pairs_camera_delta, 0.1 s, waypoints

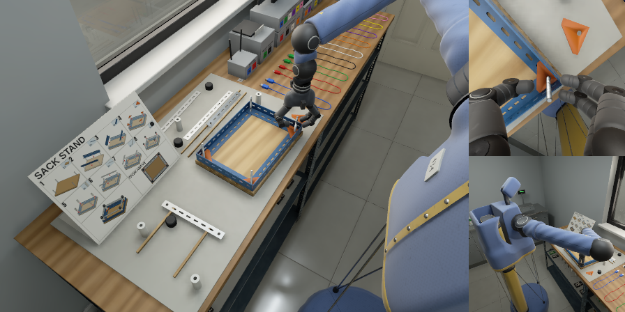R 235 -121 1285, 2 64 77, 99 -14 8, 42, tips 0 -33 159, 15 32 160, -15 32 161. Base. Camera 987, -2 -64 -77

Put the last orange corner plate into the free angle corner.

position x=+5 y=-13 z=-8 rotation rx=-0.1 ry=+0.1 rz=+0.0 grip=+24 thumb thumb_x=+0 thumb_y=-12 thumb_z=+14 index index_x=+0 index_y=+14 index_z=+17 middle middle_x=+0 middle_y=+13 middle_z=+17 | base forward=+0 left=+1 turn_left=+0.0
